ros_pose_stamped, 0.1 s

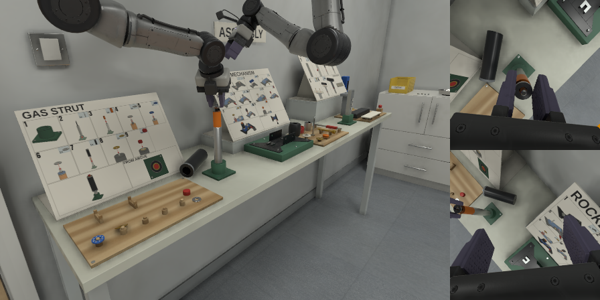R 304 -165 1168, 37 44 -82, 76 -65 0, 94. L 210 28 1030, 22 -42 -88, -89 -45 0, 24. Base. Camera -330 670 1168, 59 -73 -34, -79 -62 -3
right_pose: {position: {x: 0.3040, y: -0.1652, z: 1.1684}, orientation: {x: -0.866, y: -0.402, z: -0.272, w: 0.126}}
right_gripper: {position: 0.0940}
left_pose: {position: {x: 0.2098, y: 0.0283, z: 1.0302}, orientation: {x: 0.826, y: -0.508, z: 0.210, w: 0.126}}
left_gripper: {position: 0.0245}
base: {forward: 0.0000, left: 0.0000, turn_left: 0.000}

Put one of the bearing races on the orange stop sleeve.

right_pose: {position: {x: 0.3038, y: -0.1653, z: 1.1681}, orientation: {x: -0.866, y: -0.402, z: -0.272, w: 0.125}}
left_pose: {position: {x: 0.2098, y: 0.0283, z: 1.0262}, orientation: {x: 0.826, y: -0.508, z: 0.209, w: 0.126}}
left_gripper: {position: 0.0199}
base: {forward: 0.0000, left: -0.0001, turn_left: 0.000}
